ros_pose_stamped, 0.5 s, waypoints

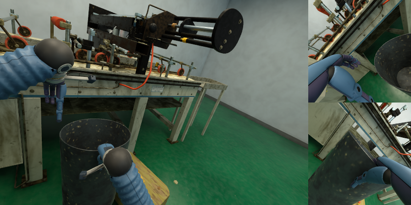R 709 -262 552, 26 -6 -96, 95 -15 27, 2, tips 15 29 145, 22 45 141, 5 47 141, -10 50 137. L 818 -109 784, 0 0 -100, -100 0 0, 116, tips 15 27 139, 23 -111 142, 6 -111 142, -11 -112 137. Head -39 2. Camera 264 -59 1091, 69 -63 -36, -57 -78 26
right_pose: {position: {x: 0.7090, y: -0.2621, z: 0.5524}, orientation: {x: 0.753, y: 0.644, z: 0.079, w: 0.110}}
right_gripper: {position: 0.0018}
right_thumb: {thumb_x: 0.0149, thumb_y: 0.0294, thumb_z: 0.1446}
right_index: {index_x: 0.0220, index_y: 0.0452, index_z: 0.1414}
right_middle: {middle_x: 0.0053, middle_y: 0.0472, middle_z: 0.1414}
right_ring: {ring_x: -0.0103, ring_y: 0.0497, ring_z: 0.1368}
left_pose: {position: {x: 0.8182, y: -0.1092, z: 0.7840}, orientation: {x: 0.707, y: -0.707, z: -0.002, w: 0.000}}
left_gripper: {position: 0.1162}
left_thumb: {thumb_x: 0.0151, thumb_y: 0.0268, thumb_z: 0.1388}
left_index: {index_x: 0.0230, index_y: -0.1108, index_z: 0.1422}
left_middle: {middle_x: 0.0060, middle_y: -0.1108, middle_z: 0.1421}
left_ring: {ring_x: -0.0105, ring_y: -0.1115, ring_z: 0.1375}
head: {pan: -0.679, tilt: 0.035}

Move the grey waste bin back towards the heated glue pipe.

right_pose: {position: {x: 0.7027, y: -0.2198, z: 0.4424}, orientation: {x: 0.747, y: 0.637, z: 0.114, w: 0.151}}
right_gripper: {position: 0.0000}
right_thumb: {thumb_x: 0.0192, thumb_y: 0.0682, thumb_z: 0.1368}
right_index: {index_x: 0.0202, index_y: 0.0367, index_z: 0.1374}
right_middle: {middle_x: 0.0053, middle_y: 0.0462, middle_z: 0.1414}
right_ring: {ring_x: -0.0100, ring_y: 0.0458, ring_z: 0.1351}
left_pose: {position: {x: 0.8182, y: -0.1088, z: 0.7839}, orientation: {x: 0.707, y: -0.707, z: -0.001, w: 0.000}}
head: {pan: -0.679, tilt: 0.037}
